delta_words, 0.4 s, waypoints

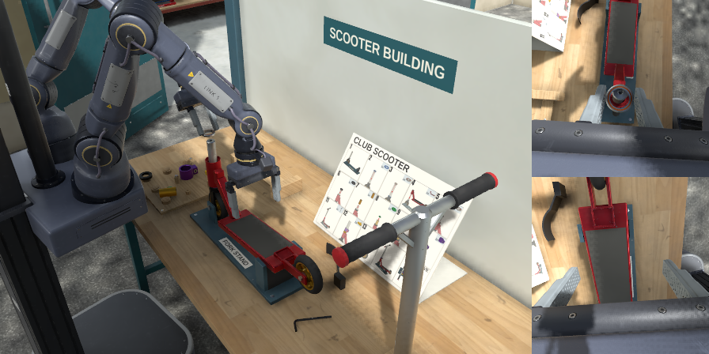R -61 762 1061, 6 99 -10, -84 0 -55, 110. L -198 683 1325, 32 81 -49, -84 0 -54, 37. Base. Camera 1723, -3 54 84, 100 5 0

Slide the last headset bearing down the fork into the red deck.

R left 1 open 1 L right 6 down 3 near 11 tipaway 0 close 5 B500500500
